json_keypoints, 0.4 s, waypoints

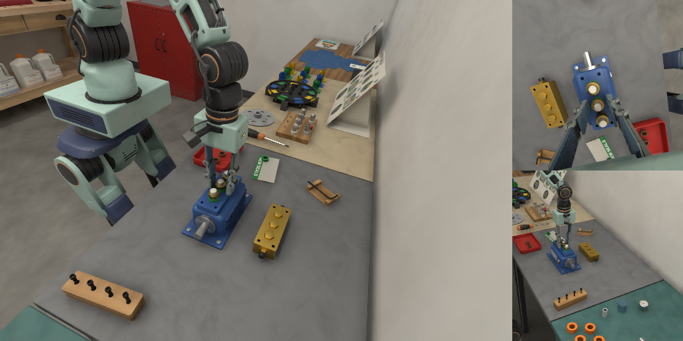R 445 -118 118, 0 0 -100, -100 0 0, 38. Base. Camera 651 -516 541, -22 73 -64, 92 37 10
{"arm": {"points": [445.2, -118.2, 237.6, 473.7, -117.9, 117.5, 415.9, -118.0, 117.7]}, "base": [0.0, 0.0, 0.000]}

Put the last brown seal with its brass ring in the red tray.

{"arm": {"points": [444.8, -91.0, 238.3, 473.3, -91.5, 118.2, 415.5, -90.0, 118.4]}, "base": [-0.1, 0.0, 0.000]}
